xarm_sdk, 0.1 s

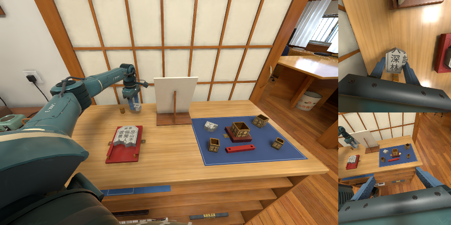R 287 -255 398, 64 44 -63, 61 -79 7, 110. L 524 554 57, 0 -1 -100, -96 -29 0, 47. Base. Head 32 36. Camera 103 46 465, 68 43 -59, 53 -85 0
right.set_servo_cartesian([286.7, -255.0, 398.2, 174.0, -50.9, 42.2])
right.set_gripper_position(850)
left.set_servo_cartesian([524.1, 553.6, 56.9, 179.9, -0.6, -73.3])
left.set_gripper_position(365)
base.move(0.0, 0.0, 0.0)
head.move(32.1, 36.4)

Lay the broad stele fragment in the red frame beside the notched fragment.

right.set_servo_cartesian([286.7, -255.2, 398.1, 174.0, -50.9, 42.2])
left.set_servo_cartesian([515.9, 546.1, 77.9, 179.4, -0.7, -66.3])
left.set_gripper_position(289)
base.move(0.0, -0.1, 0.0)
